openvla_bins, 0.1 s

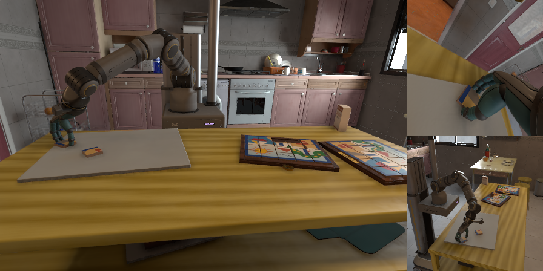R -436 18 686, -2 94 34, -91 -16 38, 42, tips 12 12 104, 18 66 105, 3 67 105. Base. Camera 1095, 2 -94 -33

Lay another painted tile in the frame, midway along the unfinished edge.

130 122 126 128 128 128 85 129 129 128 128 128 128 128 128 128 128 128 128
